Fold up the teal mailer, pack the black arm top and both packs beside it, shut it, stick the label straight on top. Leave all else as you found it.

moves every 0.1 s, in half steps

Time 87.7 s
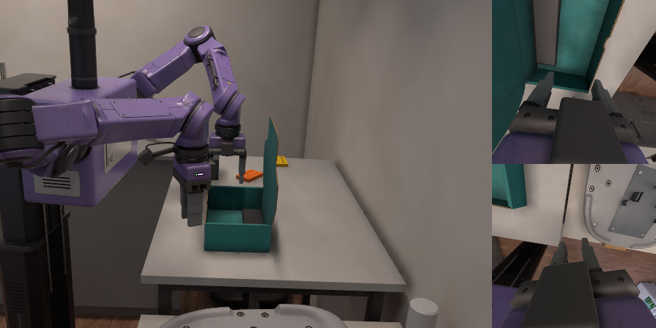C519 R480609474502600499541498409030e418548417 L495621562500600502400500495075e470536636

L480506658508498502504e419534629
L484506657508498500500e412548625
L490504657508498500500e406562617
L509504656508500500500e410572602
L531504652508500502500e419574584
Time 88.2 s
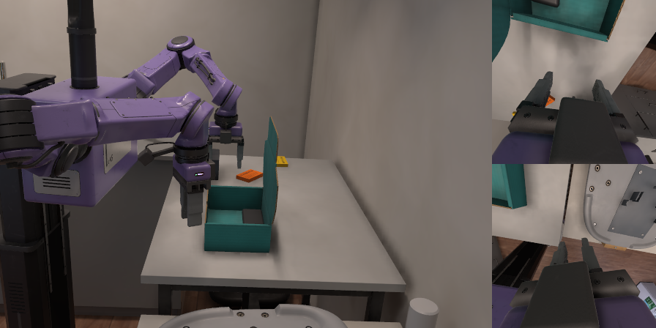C519 R480609475502600499541498409030e418548417 L493621597500600506400501494079e452547662

L553504647508500502500e435574563
L566502645508498502500
L573502642508498500500
L575502643508498500500
L575502643508498500500
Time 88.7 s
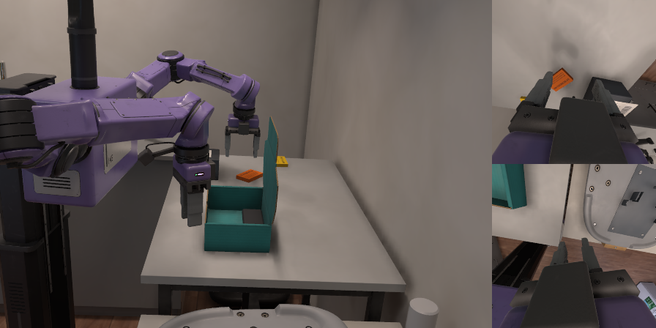C519 R480609474502600499541498409030e418548417 L507621625499600509400500494079e442560672

L575502643508498500500
L575502643508498500500
L575502643508498500500
L575502643e525496490
L575500643506498500500e533492486
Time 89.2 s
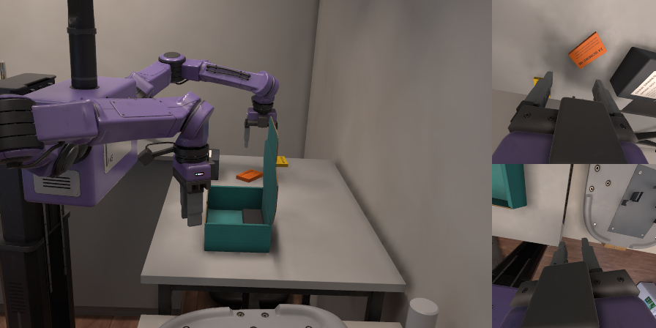C519 R480609474502600499541498409030e418548417 L520622651498599513400499493079e442561672

L575500643506498500500e543490481
L575504643509498498500
L576516641
L572530632507500498500
L557540609
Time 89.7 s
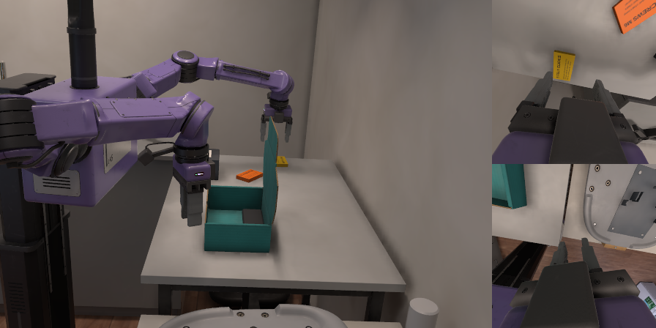C519 R480609474503600499541498409030e418548417 L537624681498599516400499492079e453559666

L542544580
L525532546
L513518522
hold
hold
